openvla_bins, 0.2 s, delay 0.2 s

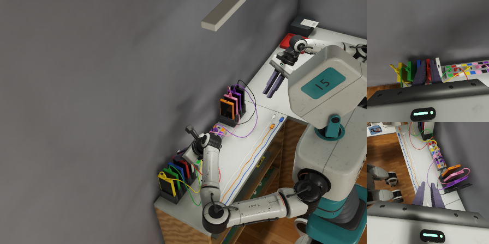R 382 -129 1881, -40 79 46, -49 -61 62, 19. L -20 145 1751, -48 27 84, 55 -65 52, 15. Base. Camera 1544, -11 -68 -72

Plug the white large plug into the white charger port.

122 133 123 129 138 141 38 138 122 110 128 128 128 48 128 128 128
